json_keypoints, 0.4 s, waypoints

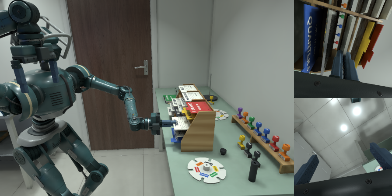R 357 -323 447, 0 0 -100, 0 100 0, 110. L 693 136 122, 96 29 1, -1 0 100, 4. Base. Camera 878 -765 594, -33 88 -33, 94 33 -4
{"right": {"points": [356.6, -322.7, 567.2, 356.5, -387.7, 447.2, 356.5, -257.7, 447.2]}, "left": {"points": [577.8, 100.9, 121.3, 692.6, 135.8, 134.0, 692.7, 135.8, 110.0]}, "base": [0.0, 0.0, 0.000]}

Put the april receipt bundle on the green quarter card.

{"right": {"points": [356.3, -322.7, 567.3, 356.3, -387.7, 447.3, 356.3, -257.7, 447.3]}, "left": {"points": [489.6, 91.4, 127.2, 604.3, 126.5, 138.3, 604.5, 126.4, 117.9]}, "base": [-0.2, 0.1, 0.000]}
